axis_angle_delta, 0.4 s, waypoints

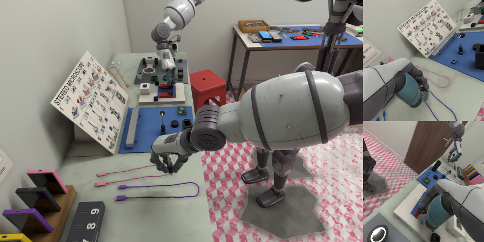R 604 -329 859, -1 -2 -100, 12 99 -2, 15, tips 21 39 153, 34 76 154, 9 74 154. L 777 270 913, 0 0 -100, -78 63 0, 5, tips 21 -44 152, 34 -67 154, 8 -71 153. Base. Camera 882 694 1478, -24 -72 -65, -95 32 -1

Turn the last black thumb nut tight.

right position: 0.0 0.2 0.1; rotation: 0.02 -0.03 -1.00 27.7; gripper: 0.1; thumb: 0.1 1.1 -0.3; index: -0.1 -0.5 -0.2; middle: 0.0 -0.4 -0.2
left position: 0.1 0.0 0.0; rotation: 0.12 0.12 0.98 0.7; gripper: 0.0; thumb: 0.4 -2.3 -0.9; index: -0.3 1.3 -0.6; middle: 0.0 1.3 -0.6
base: 0.0 0.0 0.0
